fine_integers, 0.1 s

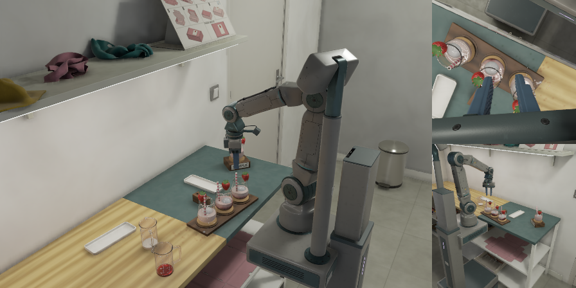R 331 14 271, -3 -4 -100, -48 87 -2, 30. Base. Camera -399 1248 1015, 51 -76 -42, -84 -55 -2
33114,1363,27121,7739,-30010,447,2970,0,0,0

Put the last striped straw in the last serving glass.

31512,1247,28415,7709,-29948,433,2970,-1,0,0
